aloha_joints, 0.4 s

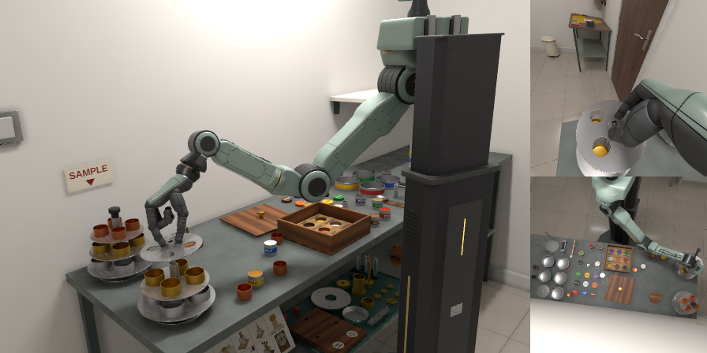R joints -83 44 79 12 -86 21, 82 744 200, -39 4 -92, 29 95 -8, 10, tips 20 35 149, 21 74 151, 8 54 76, -14 52 68. Torso joints 634. Camera -949 967 657, 86 -42 -28, -44 -89 -4
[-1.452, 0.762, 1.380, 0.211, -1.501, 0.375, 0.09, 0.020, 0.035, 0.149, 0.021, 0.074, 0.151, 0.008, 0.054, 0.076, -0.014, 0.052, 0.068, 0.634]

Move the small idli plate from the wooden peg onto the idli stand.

[-1.462, 0.716, 1.450, 0.189, -1.467, 0.365, 0.00, 0.021, 0.049, 0.145, 0.023, 0.060, 0.147, 0.008, 0.054, 0.077, -0.014, 0.052, 0.068, 0.634]
